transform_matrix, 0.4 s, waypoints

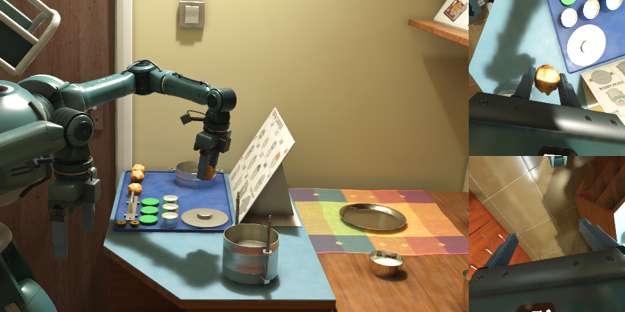R 332 -259 274, 1 1 -100, 0 100 1, 110. L 445 340 210, -17 6 -98, 31 95 0, 40. Base. Camera 786 -1288 797, -15 94 -31, 98 18 5
right matrix: -1.000 -0.001 0.006 0.332 -0.001 1.000 0.006 -0.259 -0.006 0.006 -1.000 0.274; gripper: 0.110
left matrix: -0.937 0.305 -0.171 0.445 0.300 0.952 0.057 0.340 0.180 0.002 -0.984 0.210; gripper: 0.040
base: 0.000 0.000 0.000

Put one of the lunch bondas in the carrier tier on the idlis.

right matrix: -1.000 -0.001 0.006 0.332 -0.001 1.000 0.007 -0.259 -0.006 0.007 -1.000 0.275
left matrix: -0.954 0.243 -0.177 0.549 0.239 0.970 0.048 0.224 0.183 0.003 -0.983 0.228; gripper: 0.039
